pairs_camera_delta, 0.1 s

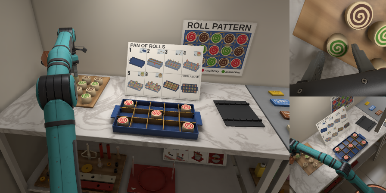R -429 -143 1222, -2 85 52, 63 41 -66, 55. Base. Camera 599, 2 -85 -52

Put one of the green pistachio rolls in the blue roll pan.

position x=+0 y=+8 z=+5 | base forward=+0 left=+0 turn_left=+0.0
